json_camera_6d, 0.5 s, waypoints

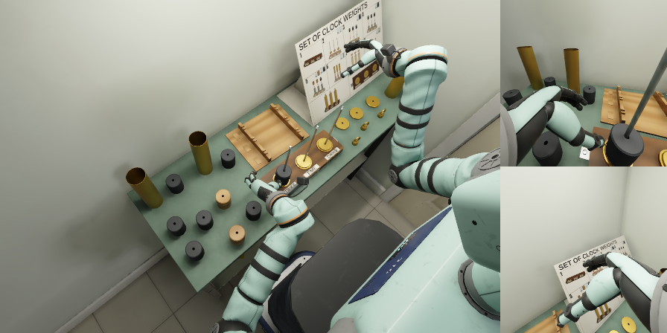R 253 -278 759, -76 11 64, 25 -86 45, 81, tips 12 -10 103, 20 89 104, 6 90 106. L 46 37 833, 21 -25 94, 96 25 -14, 59, tips 13 -3 105, 20 -75 106, 5 -75 106. Base. Camera 866, 2 -46 -89
{"right": {"position": [0.253, -0.278, 0.759], "rotation": [-0.604, -0.501, -0.620, 0.252, -0.858, 0.447], "gripper": 0.081, "thumb": [0.012, -0.010, 0.103], "index": [0.020, 0.089, 0.104], "middle": [0.006, 0.090, 0.106]}, "left": {"position": [0.046, 0.037, 0.833], "rotation": [0.204, -0.933, -0.295, 0.956, 0.255, -0.144], "gripper": 0.059, "thumb": [0.013, -0.003, 0.105], "index": [0.020, -0.075, 0.106], "middle": [0.005, -0.075, 0.106]}, "base": [0.000, 0.000, 0.000]}

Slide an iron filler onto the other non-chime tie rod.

{"right": {"position": [0.253, -0.278, 0.760], "rotation": [-0.604, -0.501, -0.619, 0.253, -0.858, 0.448], "gripper": 0.081, "thumb": [0.013, -0.011, 0.104], "index": [0.021, 0.089, 0.104], "middle": [0.006, 0.090, 0.106]}, "left": {"position": [-0.043, -0.011, 0.851], "rotation": [-0.025, -0.959, -0.282, 0.999, -0.032, 0.018], "gripper": 0.058, "thumb": [0.013, -0.004, 0.105], "index": [0.020, -0.075, 0.106], "middle": [0.005, -0.075, 0.106]}, "base": [0.000, 0.000, 0.000]}
